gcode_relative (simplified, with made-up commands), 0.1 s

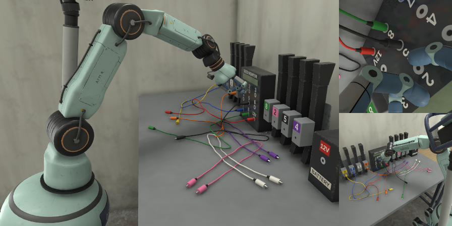R 594 235 134, 59 -2 -81, 81 -2 59, 35, tips 0 28 102, 21 12 133, -21 12 132. Base. Camera 199 -788 447, 9 94 -33, 99 -12 -6

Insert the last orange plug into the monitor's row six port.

G91 G1 X-13.9 Y1.5 Z2.0 A0.0 B0.0 C0.0 S35.0
